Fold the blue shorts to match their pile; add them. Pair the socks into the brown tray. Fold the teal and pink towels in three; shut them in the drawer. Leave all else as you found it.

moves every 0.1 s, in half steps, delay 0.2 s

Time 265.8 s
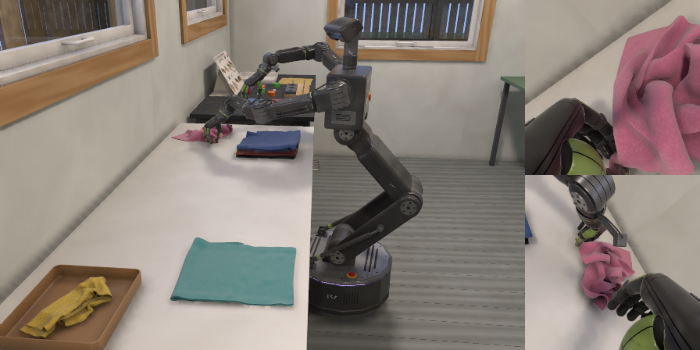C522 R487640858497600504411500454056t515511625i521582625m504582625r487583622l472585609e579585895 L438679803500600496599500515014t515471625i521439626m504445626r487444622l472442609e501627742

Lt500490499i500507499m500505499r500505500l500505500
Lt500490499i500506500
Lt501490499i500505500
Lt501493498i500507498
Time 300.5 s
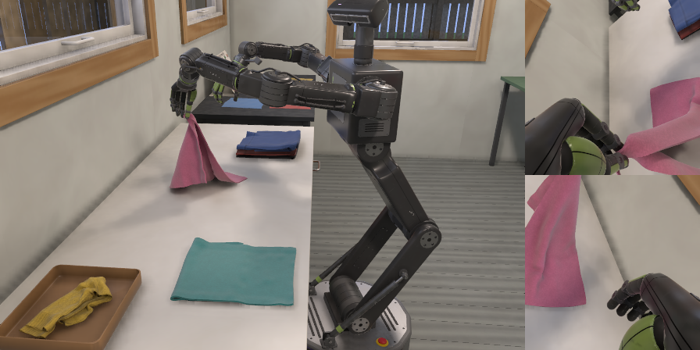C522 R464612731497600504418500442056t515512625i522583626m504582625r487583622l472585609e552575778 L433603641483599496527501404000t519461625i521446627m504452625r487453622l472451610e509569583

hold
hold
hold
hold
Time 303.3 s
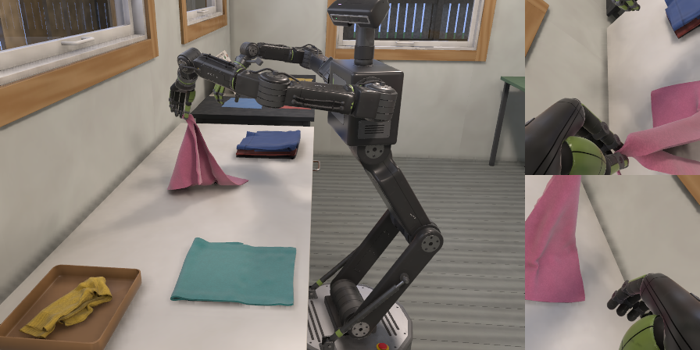C522 R465612729497600504418500443056t515512625i522583626m504582625r487583622l472585609e553575774 L433602640483598496525500403000t519461625i521446627m504452625r487453622l472451610e507569580

hold
hold
hold
hold
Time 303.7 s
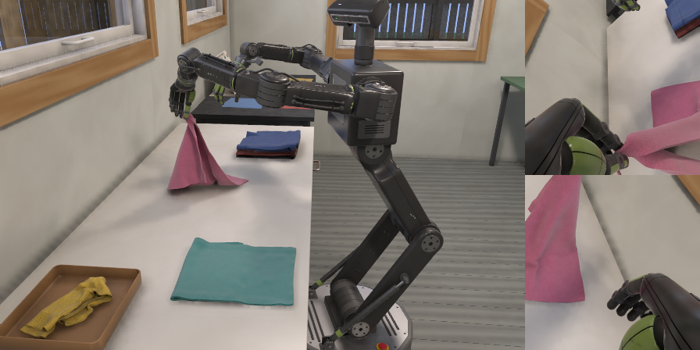C522 R465612729497600504418500443056t515512625i522583626m504582625r487583622l472585609e553575774 L433602640483598496525500403000t519461625i521446627m504452625r487453622l472451610e507569580

hold
hold
hold
hold
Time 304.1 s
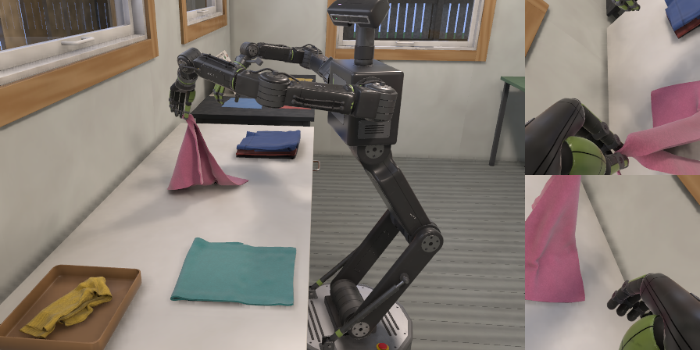C522 R465612729497600504418500443056t515512625i522583626m504582625r487583622l472585609e553575774 L433602640483598496525500403000t519461625i521446627m504452625r487453622l472451610e507569580

hold
hold
hold
hold
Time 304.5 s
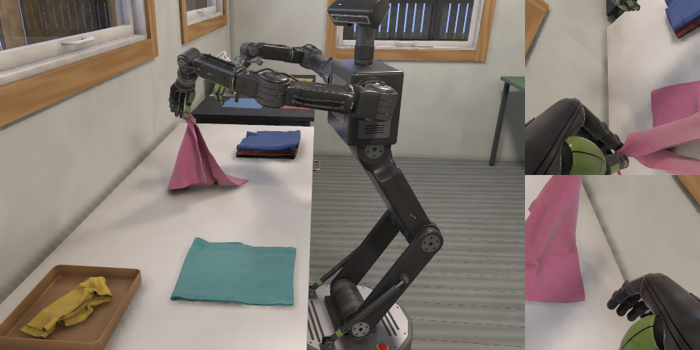C522 R465612729497600504418500443056t515512625i522583626m504582625r487583622l472585609e553575774 L433602640483598496525500403000t519461625i521446627m504452625r487453622l472451610e507569580

R487514489r500499500l500499500 L508518480502500498500
R471532480500502500500t500505500i499498500m500499500 L512538462501498496500
R464538475t500500499i499500500m500499500 L512546452501496496500
R463538474500502500500t500506500i500497500m500498500 L512544452501498496500
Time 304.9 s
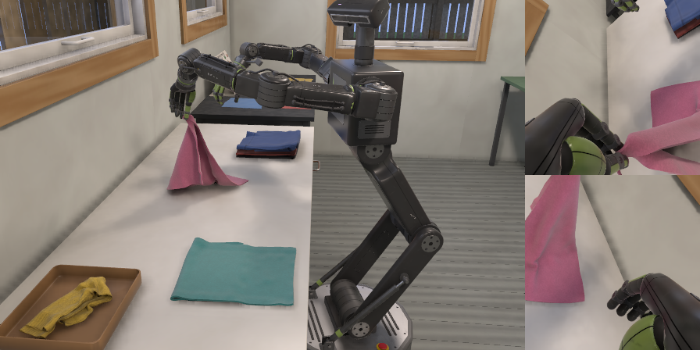C522 R464614729497600504418499443056t515512625i522583626m504582625r487583622l472584609e552574774 L434604639484599496525500403000t519461625i521446627m504452625r487453622l472451610e507570578

R466538477500504500500t500498500i500499500m500499500 L515542456501498496500
R466538479 L515542458501498496500
R466536479500502502500i500501500 L515542458501498494500
R466538477500502502500 L513544458
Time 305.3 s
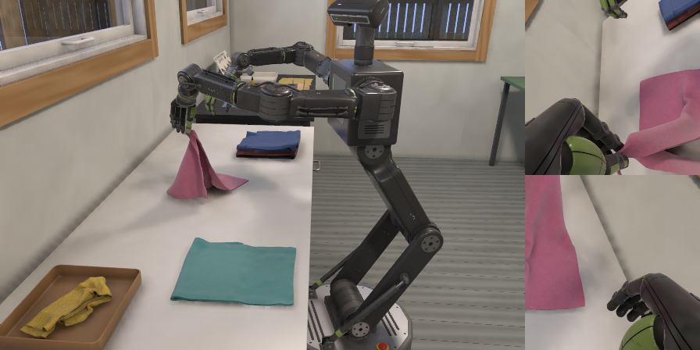C522 R455623724498600504416500445050t515515624i521580626m504581625r487582622l472584609e544571771 L436614629487599496527500404000t519461625i521446627m504452625r487453622l472451610e509577567

R468540475 L510550461502500498500e510524473
R468542475 L509558465
R468542475 L509560469
R468542475 L507560470
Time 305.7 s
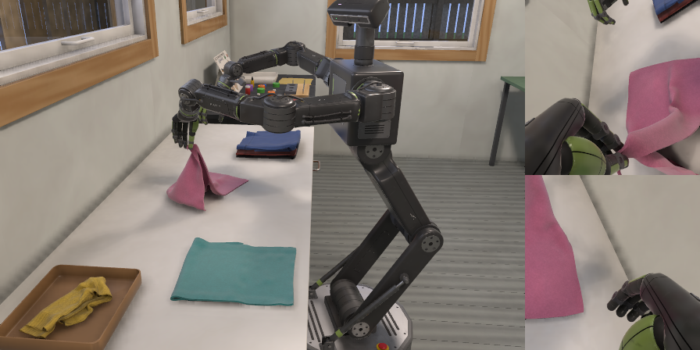C522 R447632719497600504416500446054t515512624i521581626m504581625r487582622l472584609e535569766 L438625620490599497528500404000t519461625i521446627m504453625r487453622l472451610e511582560

R468542475 L507560470
R468540475 L509560469
R468540475 L509560469
R470540476 L507558470e508524492
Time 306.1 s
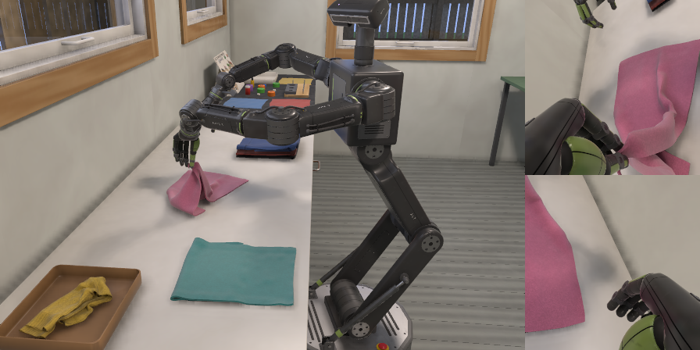C522 R440642714497600504416500446054t515512624i521581626m504581625r487582622l472584609e525571760 L439639614490599497528500404000t519461625i521446627m504453625r487453622l472451610e514590555

R477536481 L507552478
R484532485 L507546486
R487530487 L508542490
R487530487 L508542488
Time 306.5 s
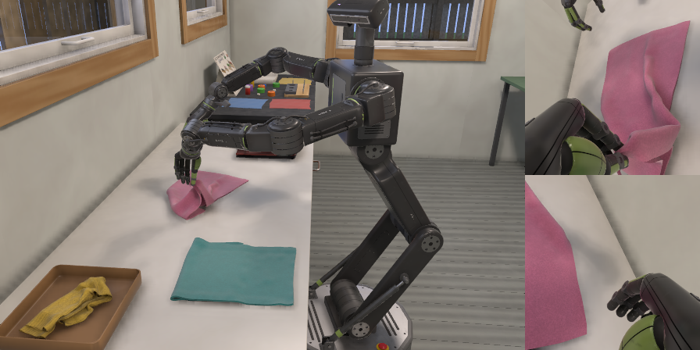C522 R433651709497600504416500446054t515512624i521581626m504581625r487582622l472584609e517575753 L440652608490599497528500404000t519461625i521446627m504453625r487453622l472451610e516596553

R487530487 L508544488
R487530487 L508544488
R487530487 L508542490
R489526488 L506538490
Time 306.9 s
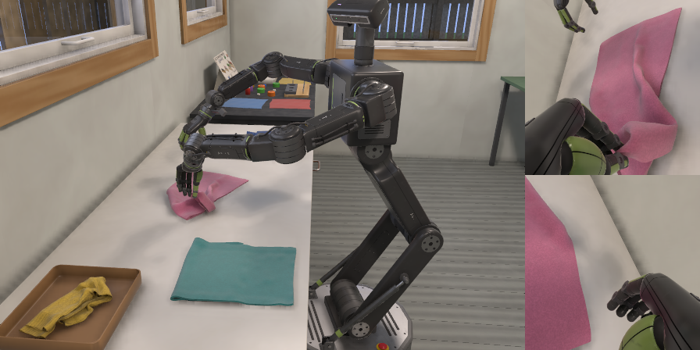C522 R429659706497600504416500446054t515512624i521581626m504581625r487582622l472584609e513579749 L441662606490599497528500404000t519461625i521446627m504453625r487453622l472451610e517601553

R494514491 L507524494
R499504496500502500500 L505506497
hold
R504496499
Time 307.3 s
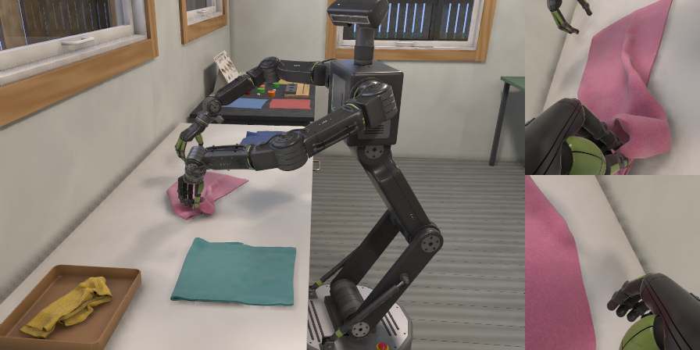C522 R426665704497600504416500446054t515512624i521581626m504581625r487582622l472584609e510583745 L442670604490599497528500404000t519461625i521446627m504453625r487453622l472451610e519606553

hold
hold
L502496500t501466483i498520491m501507496r500497500l499497500
L504494499t498489494i500502498m500491500r499486502l497487502
L504494501t496518499i500481499m500472502r499471501l498474501
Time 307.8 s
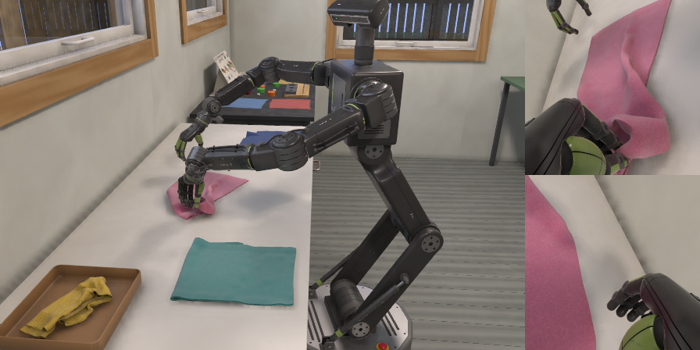C522 R426665704497600504415500447054t515512624i521581626m504581625r487582622l472584609e510583745 L442670604490599497528500404000t519461625i521446627m504452625r487453622l472451610e519606553

L504494499t496527500i499476499m500470502r499471500l501473500
L504494501t497531500i499481499m500480499r501481498
L506494499t499515500i499488499m500490498r501491498l502490498
L506494499t500504499l501495499
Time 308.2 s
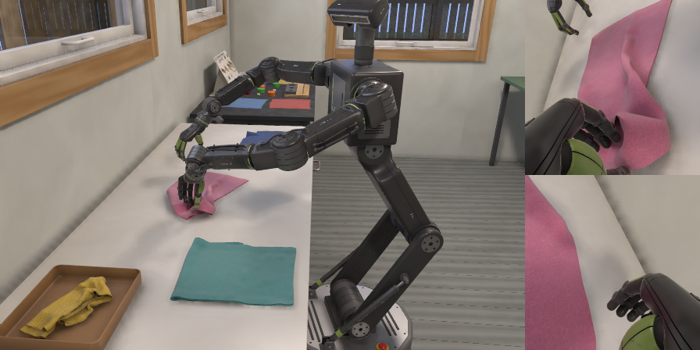C522 R426665704497600504415500447054t515512624i521581626m504581625r487582622l472584609e510583745 L442669604490599497528500404039t515480625i521426626m504425627r486423623l471423611e519606553

L504494499l501497499
hold
Lt500499500
hold
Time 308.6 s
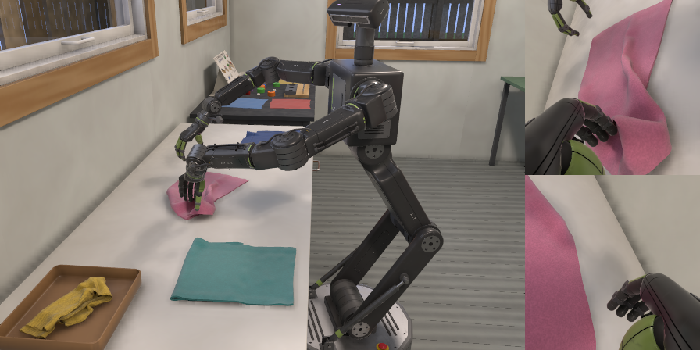C522 R426665704497600504415500447054t515512624i521581626m504581625r487582622l472584609e510583745 L443669604490599497528500404055t515488624i521418625m504418625r487418621l473416609e519605552

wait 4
L512480506500498500500
L522464514500496500500e502476481
L522456516
L522456514500496500500
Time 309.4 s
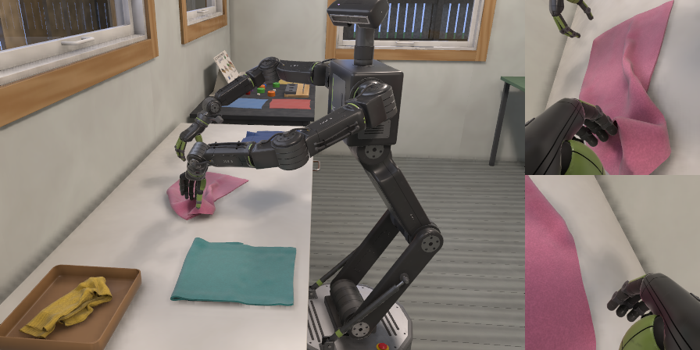C522 R426665704497600504415500447054t515512624i521581626m504581625r487582622l472584609e510583745 L444666605490599497529500404054t515488624i521418625m504418625r487418621l473416609e519605551

L522458516
L523462519500496500500
L530474542500496500500
L539488563500494500500
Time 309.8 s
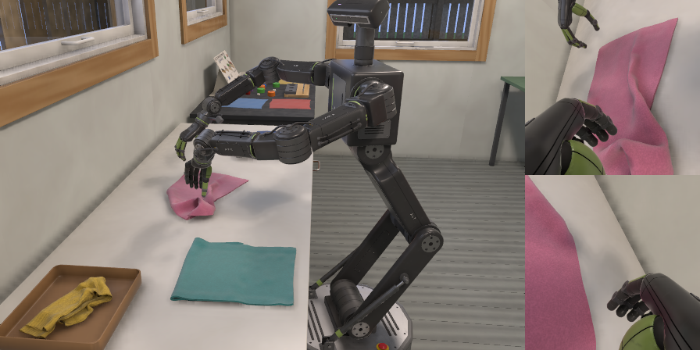C522 R426665704497600504415500447054t515512624i521581626m504581625r487582622l472584609e510583745 L449657609490599496532500405054t515488624i521418625m504418625r487418621l473416609e520599546

L544494576500494498500e488488517
L542494577502492498500e484486522
L542496577502492500500e483492526
L544496576500492500500e482494531
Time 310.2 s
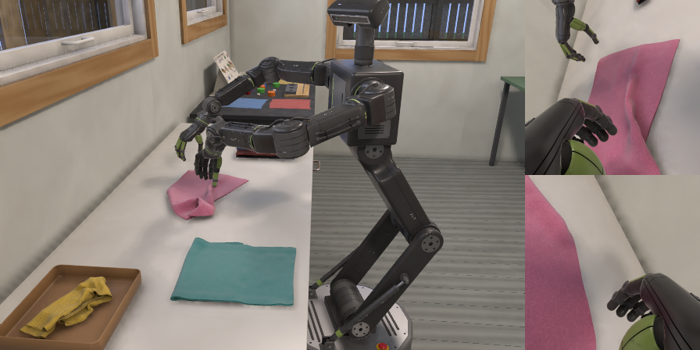C522 R426665704497600504415500447054t515512624i521581626m504581625r487582622l472584609e510583745 L456655623491600496536499407054t515488624i521418625m504418625r487418621l473416609e519596547

L544496576500494500500e480494537
L544494576502494500500
L544496574502492498500
L541498573502492498500
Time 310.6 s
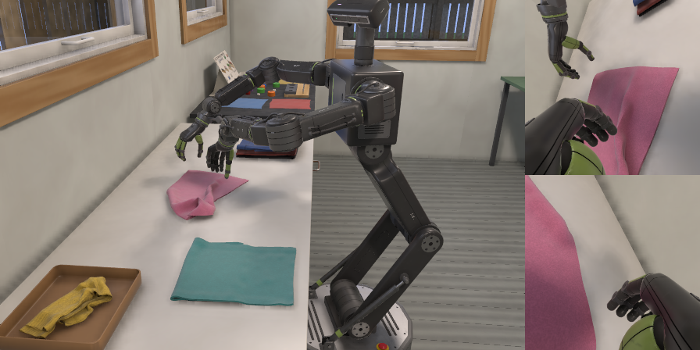C522 R426665704497600504415500447054t515512624i521581626m504581625r487582622l472584609e509583745 L465654640491600496541500409054t515488624i521418625m504418625r487418621l473416609e515593554

L533506564500494500500
L524514552
L519518547500496500500
L518518545
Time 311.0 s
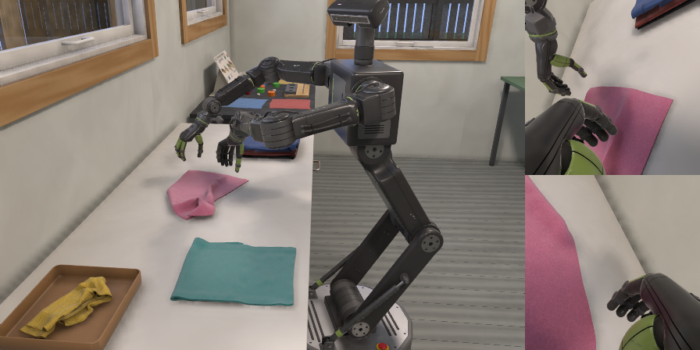C522 R426665704497600504415500447054t515512624i521581626m504581625r487582622l472584609e509583745 L472656656492600495546499411054t515487624i521418625m504418625r487418621l473416609e511595564

L519520547502496502500e493514543
L518520545
L518518545500496500500
L519518547500496500500
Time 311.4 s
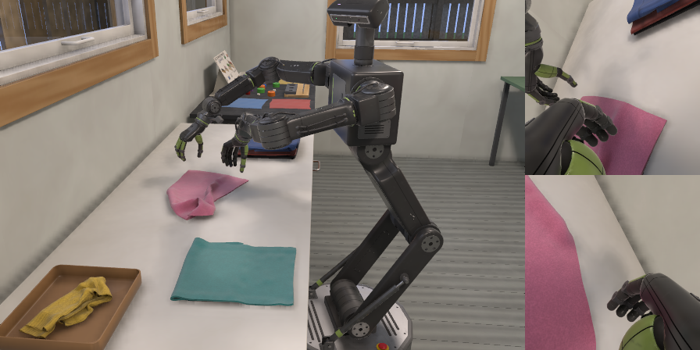C522 R426665704497600504415500447054t515512624i521581626m504581625r487582622l472584609e509583745 L476660666492600496548500412054t515487624i521418625m504418625r487418621l473416609e509598573

L519518547500496502500
L518518543
L512510526500498500500
hold
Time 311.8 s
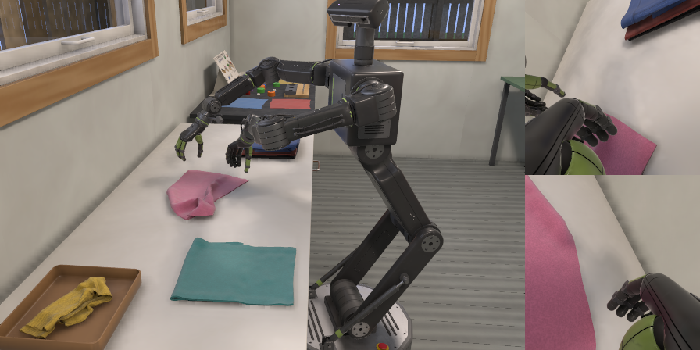C522 R426665704497600504415500447054t515512624i521581626m504581625r487582622l472584609e509583745 L479665677492600495551500414054t515487624i521418625m504418625r487418621l473416609e509602583

hold
hold
hold
hold
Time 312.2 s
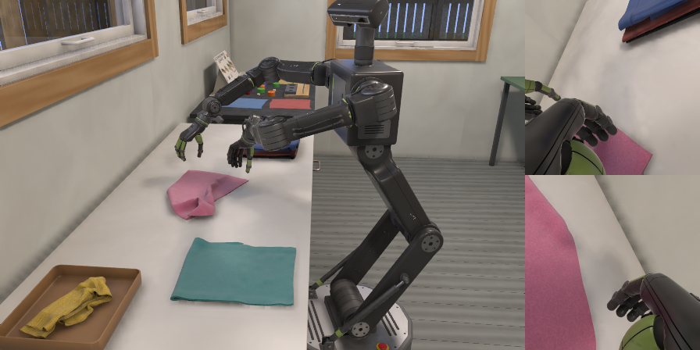C522 R426665704497600504415500447054t515512624i521581626m504581625r487582622l472584609e509583745 L480666679493600495551500414054t515487624i521418625m504418625r487418621l473416609e509604586

R504500499 L502500498
R503504497 L502504498500502500500
R503508497 L502508498
R503508497500502500500 L500508500500502502500
R503508497 L500508500500502502500
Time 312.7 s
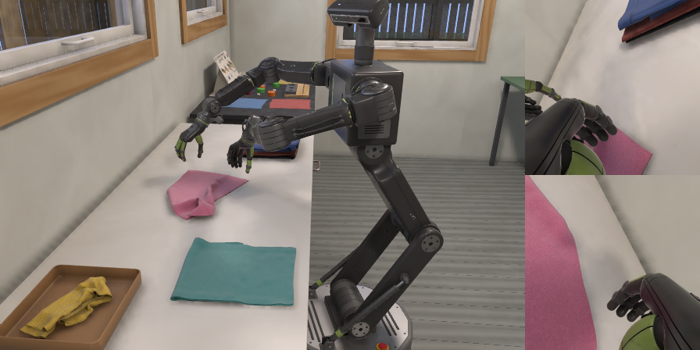C522 R426665704497600504415500447054t515512624i521581626m504581625r487582622l472584609e509583745 L480667679493600495551500414054t515487624i521418625m504418625r487418621l473416609e509604586

R503508497500502500500 L500508498500502500500
R504508499 L502508498500502500500
R503508497500502500500 L502508500500502500500
R503508497 L502508500500502500500
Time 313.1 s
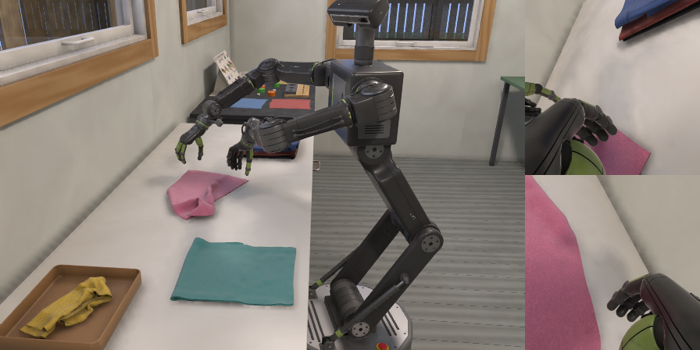C522 R426668704497600504415500448054t515512624i521581626m504581625r487582622l472584609e509585744 L479669679492600495550500413054t515487624i521418625m504418625r487418621l473416609e510605587

R503508497502502502500 L500506500502502500500
R503508497e491500490 L500506500502502500500
R503508495500502500500 L500508498500502502500
R503508497 L502508498500502502500
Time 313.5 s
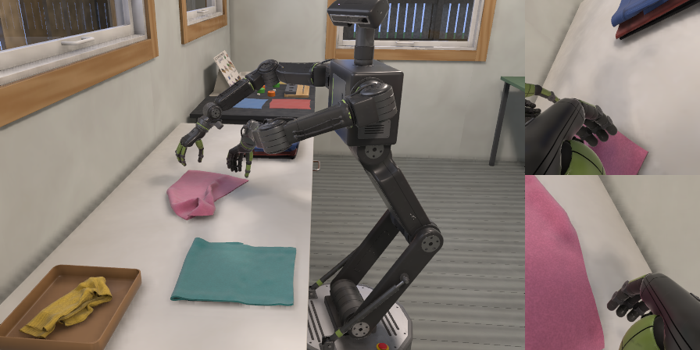C522 R427670704497600505414500449054t515512624i521581626m504581625r487582622l472584609e508585744 L479671680493600496548500412054t515487624i521418625m504418625r487418621l473416609e510607587

R505508497500502500500 L502508500500502500500
R503506497500504500500 L500506500500502500500e505514503
R503508497 L500506500500504500500e505516505
R503508497 L500508498e505512503
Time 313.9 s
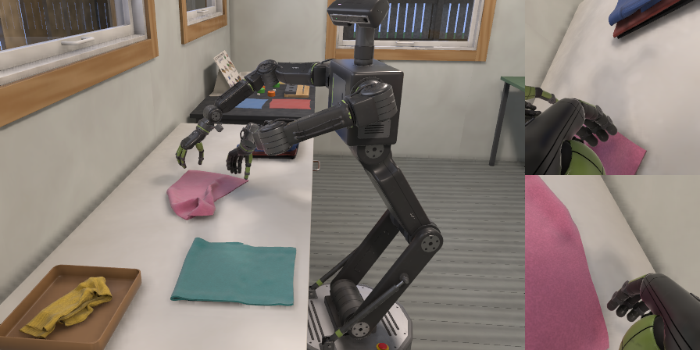C522 R427673703497600504413500450054t515512624i521581626m504581625r487582622l472584609e508586742 L479673679492600496547500412054t515487624i521418625m504418625r487418621l473416609e510608587

R503508497 L502508498e505510503
R503508497500502502500 L502508498500502502500e505512503
R503508497 L502508500e507516503
R503506497 L502508500e507518505
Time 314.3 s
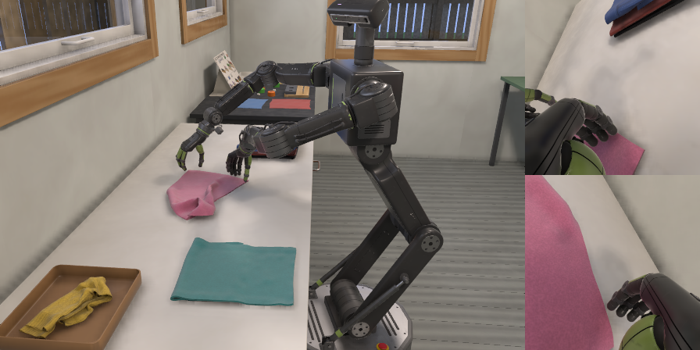C522 R427675703498600505413500451054t515512624i521581626m504581625r487582622l472584609e507587741 L478675680492600496545500411054t515487624i521418625m504418625r487418621l473416609e512611588

R504506499 L502506500e507518505
R504506499 L504508499e509520504
R503508497 L504508499e509520504
R503506497 L502508498e509518504
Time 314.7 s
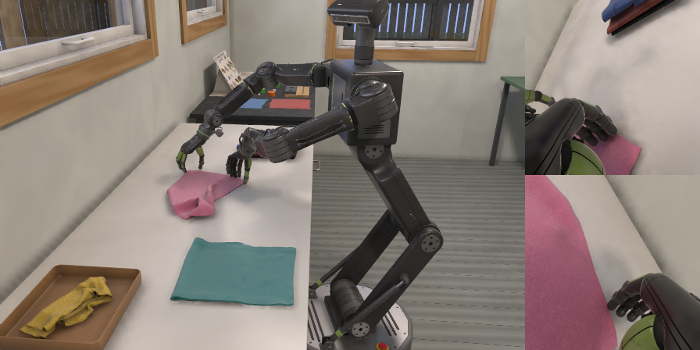C522 R427678703497600505412500452054t515512624i521581626m504581625r487582622l472584609e507588741 L478678680492600496544500410054t515487624i521418625m504418625r487418621l473416609e513614588

R503506497 L502508498i501500500e509518504
R503494497 L502496498e497494503
hold
R502496500 L502500498
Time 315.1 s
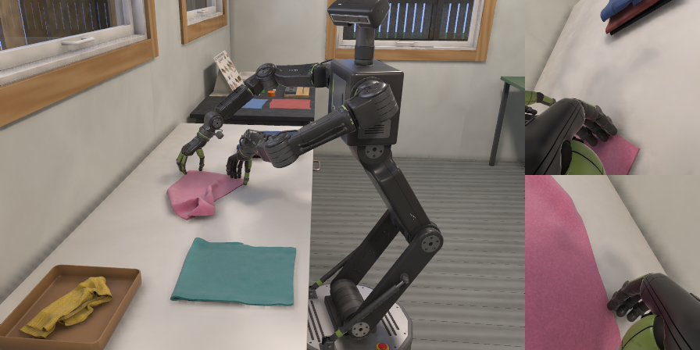C522 R427680703497600505412500452054t515512624i521581626m504581625r487582622l472584609e506589740 L478679680491600497544501410053t515487624i520419625m504419625r487418621l473416609e515618588

hold
L503498497
hold
hold
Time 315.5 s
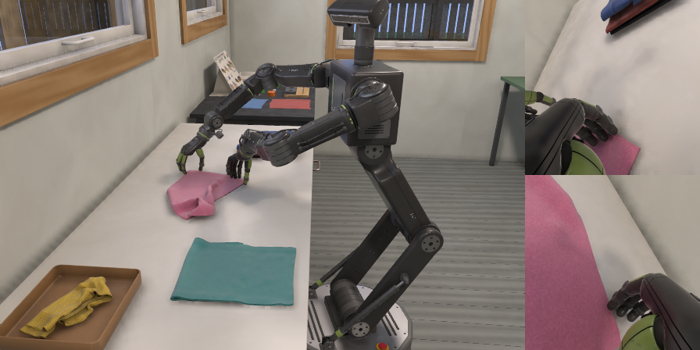C522 R427679703497600505412500452054t515512624i521581626m504581625r487582622l472584609e507589740 L478679680491600496544501410054t515487624i521419625m504419625r487418621l473416609e514617588

R503500497 L502502498
R503502497 L502504498i500500501
R503504497 L501506496
R504504499 L501506496500500498500
R502504500
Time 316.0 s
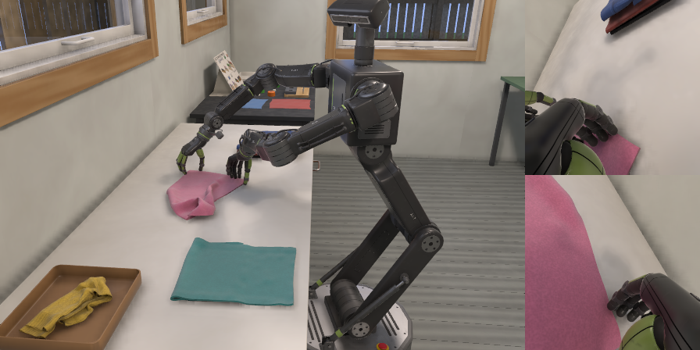C522 R427679703497600505412500452054t515512624i521581626m504581625r487582622l472584609e507589740 L478679680491600497544501410054t515487624i521419625m504419625r487418621l473416609e514617588

L502508498
R504506499i500500499
Rt499501500
hold
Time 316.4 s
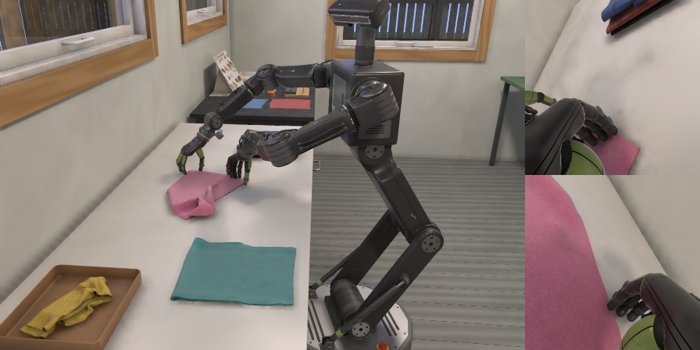C522 R427680703497600504412499452054t515512624i521581626m504581625r487582622l472584609e506590740 L478679680492600497544501410053t515487624i521419626m504419625r487418621l473416609e514617588

Lm501500500
Li500499499
Ri500501501
Rt500506500i500495501m500495500r500495500l500495500 Lt500495500i500505500m500505500r500505500l500506500
Rt500505500 L503506495
Rt500505500i500495500m500495500r500495500l500495500 Lt500495500r500505500l500505500
Rt500505500i500495500m500495500r500495500l500495500 Lt500496500i500505500m500505500r500505500l500505500
